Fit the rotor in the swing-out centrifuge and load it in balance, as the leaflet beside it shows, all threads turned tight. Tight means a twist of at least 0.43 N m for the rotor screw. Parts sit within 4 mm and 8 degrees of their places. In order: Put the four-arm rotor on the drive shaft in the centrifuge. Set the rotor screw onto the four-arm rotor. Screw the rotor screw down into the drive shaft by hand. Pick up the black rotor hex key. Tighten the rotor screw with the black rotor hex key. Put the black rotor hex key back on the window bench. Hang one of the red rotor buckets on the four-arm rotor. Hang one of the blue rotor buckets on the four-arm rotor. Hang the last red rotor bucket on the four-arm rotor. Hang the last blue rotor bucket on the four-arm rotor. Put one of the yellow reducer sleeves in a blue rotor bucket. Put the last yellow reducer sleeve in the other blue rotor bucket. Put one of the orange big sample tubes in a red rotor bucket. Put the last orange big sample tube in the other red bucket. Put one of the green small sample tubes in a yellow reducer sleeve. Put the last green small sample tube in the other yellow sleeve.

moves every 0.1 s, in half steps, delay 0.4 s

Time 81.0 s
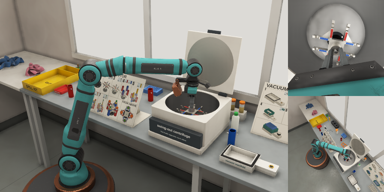C526 R562698623500600500478500402012

R496496501500590500500
R496496501500626500500
R498496501500644500500
R497496499500652500500
R497496500500654500500
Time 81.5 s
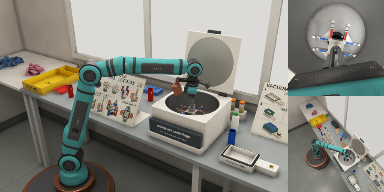C526 R562698623500600500467500405012

R497496501500654500500
R497496501500654500500
R498496500500654500500
R498496500500650500500
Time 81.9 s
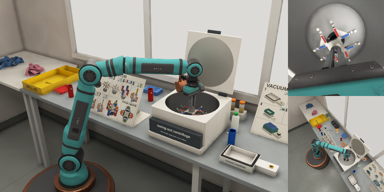C526 R562698623500600500417500445012

R498496500500624500500
R498496501500594500500
R497496500500570500500
R497496500500558500500
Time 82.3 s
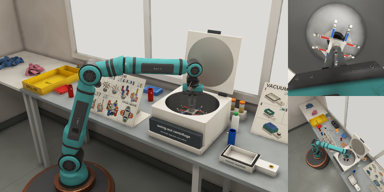C526 R562698623500600500403500524012

R497496500500552500500
R497496500500554500500
R497496501500578500500
R497496501500608500500
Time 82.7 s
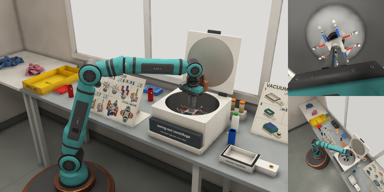C526 R562698623500600501433499574012

R497496501500634500500
R498496499500648500500
R498496500498652500500
R498496500498654500500
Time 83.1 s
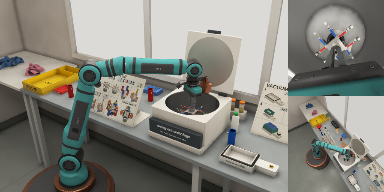C526 R562698623500600501466499594012

R498496501498654501500
R497496499500654500500
R497496500500654500500
R497496500500656500500
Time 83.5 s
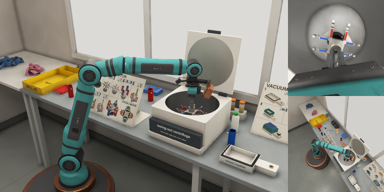C526 R562698623500600500532499595012

R497496501500656500500
R498496500500656500500
R498496500500654500500
R498498500500650500500
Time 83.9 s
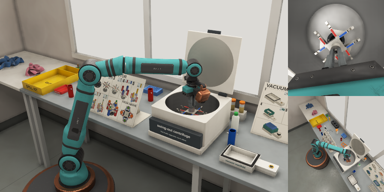C526 R562698623500600500591500541012

R498496501500626500500
R497496500500596500500
R497496500500572500500
R497496500500558500500
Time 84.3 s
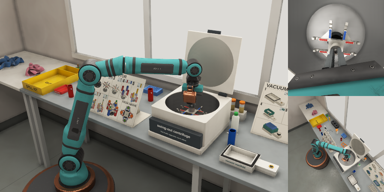C526 R562698623500600500592500460012

R497496501500554500500
R497496501500550500500
R497496501500538500500
hold
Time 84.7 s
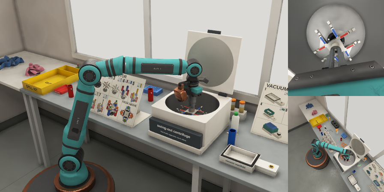C526 R562698623500600499550499413012

hold
hold
hold
hold
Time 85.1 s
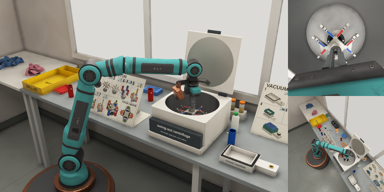C526 R562698623500600499528499404012

R498496500500502500510
hold
hold
hold
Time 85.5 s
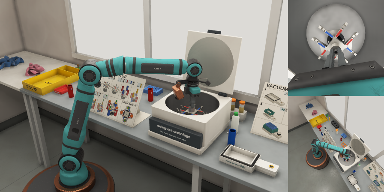C526 R562698623500600499524499403012

R496498499500482500500
R496498501502440500500
R496498501502396500500
R497496501501366498500
R498496499501352498500
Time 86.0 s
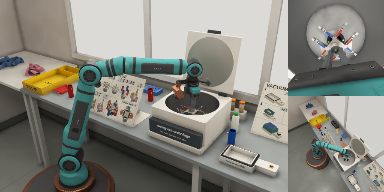C526 R562698623500600499523499403022

R497496500501348498500
R497496500500346500500
R497498499499346498500
R498496501499344498500
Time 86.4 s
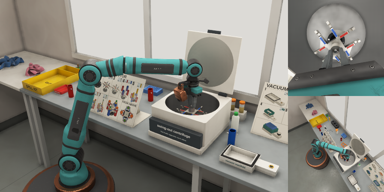C526 R562698623500600500569500428022

R496496500500344498500
R496496500500344500500
R497496501500346500500
R497496501500346500500
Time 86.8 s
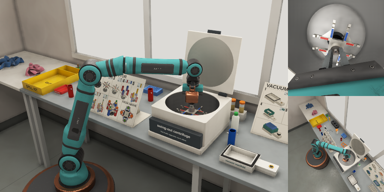C526 R562698623500600500600500502022

R497496500501346499500
R497496500502346499500
R497496499502346499500
R498498500500362500500
